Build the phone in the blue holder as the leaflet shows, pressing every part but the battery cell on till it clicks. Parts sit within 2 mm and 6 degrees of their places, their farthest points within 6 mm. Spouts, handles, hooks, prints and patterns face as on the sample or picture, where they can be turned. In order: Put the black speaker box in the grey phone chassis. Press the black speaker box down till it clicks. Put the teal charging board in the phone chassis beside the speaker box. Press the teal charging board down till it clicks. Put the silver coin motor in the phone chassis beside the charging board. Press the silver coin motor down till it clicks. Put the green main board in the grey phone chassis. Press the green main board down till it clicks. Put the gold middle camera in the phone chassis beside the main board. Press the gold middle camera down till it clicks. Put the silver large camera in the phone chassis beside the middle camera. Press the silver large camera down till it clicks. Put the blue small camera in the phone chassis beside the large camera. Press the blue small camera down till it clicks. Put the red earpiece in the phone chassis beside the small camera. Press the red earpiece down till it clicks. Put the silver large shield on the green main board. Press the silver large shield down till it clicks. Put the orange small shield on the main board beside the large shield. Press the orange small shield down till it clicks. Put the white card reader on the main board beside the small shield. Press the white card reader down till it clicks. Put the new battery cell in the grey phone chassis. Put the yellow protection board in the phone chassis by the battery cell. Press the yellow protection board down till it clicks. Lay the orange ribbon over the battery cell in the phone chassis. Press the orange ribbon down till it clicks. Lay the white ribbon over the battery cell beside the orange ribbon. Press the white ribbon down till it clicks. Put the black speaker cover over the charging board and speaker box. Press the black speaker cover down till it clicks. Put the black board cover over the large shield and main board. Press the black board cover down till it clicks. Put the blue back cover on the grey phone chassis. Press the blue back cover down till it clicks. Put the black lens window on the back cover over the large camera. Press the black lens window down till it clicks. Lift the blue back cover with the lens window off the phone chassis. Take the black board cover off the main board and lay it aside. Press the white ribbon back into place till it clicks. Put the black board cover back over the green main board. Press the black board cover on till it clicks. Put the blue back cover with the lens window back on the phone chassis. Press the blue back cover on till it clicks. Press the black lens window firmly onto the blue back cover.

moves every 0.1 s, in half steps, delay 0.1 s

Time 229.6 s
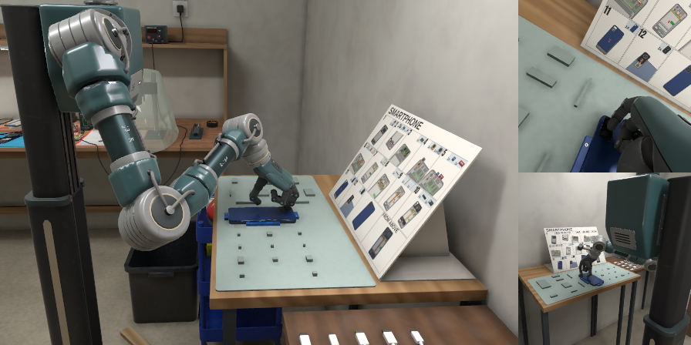C520 R511609491486598513599514504038t515511614i515582614m506543574r490540566l478539560e456580413

R496530501501500508500i499502502
R494526501499500508500i499504503
Ri499506505
Ri499508505
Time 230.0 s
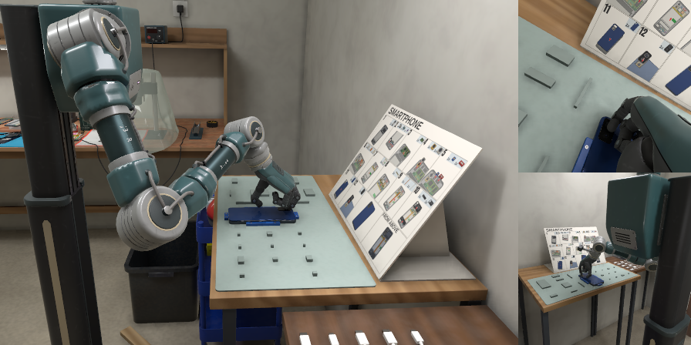C520 R512610491486598514599514504036t515510614i516579611m506543574r490540566l478539560e456580413

Ri499509506
R490520500t500499502i499512508e501498494
R490500500t500495507i499519513
R490480498t501489510i501518513
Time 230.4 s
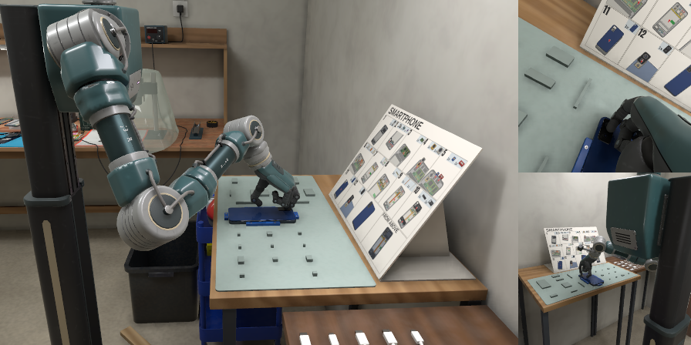C520 R512609491486598514599513504037t515510615i515579615m506543574r490540566l478539560e457580412

R489474492495498505500t501484508i502521507
R489472482494498501500t503484503i503520498
R480444466491496492500t500489499i501510497
R468418451488494486500i499505498
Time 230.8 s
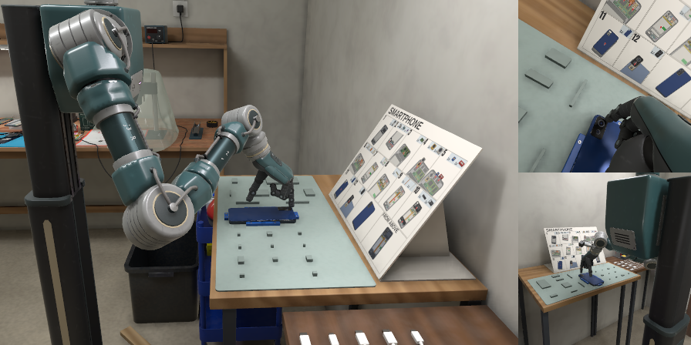C520 R510603489486598511599514504067t517491624i517602625m506543574r490540566l478539560e458579411

R463406444487494483500i498502499
R467408447487494483500
R475428459488496486500e514468468
R483452472492496490500
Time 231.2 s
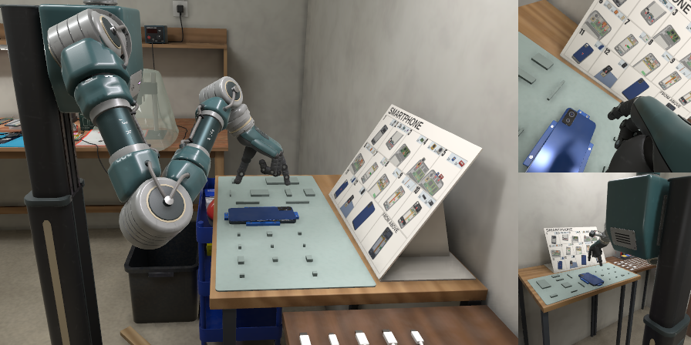C520 R504584477497600502600503508072t516488623i515605623m506543574r490540566l478539560e460573404

R490476488
hold
hold
hold
hold
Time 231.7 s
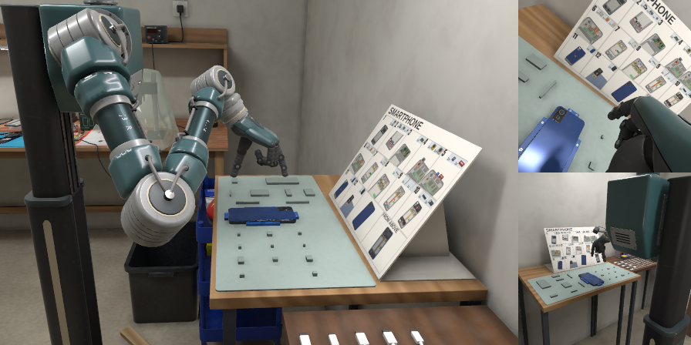C520 R503580474500600499600500509072t516488623i515605623m506543574r490540566l478539560e461570401

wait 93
R503506507t500502501i500490502
R508516512t500508501i500485502
R515530519502500500500t500511501i500483495
R520542524t500513501i500487490
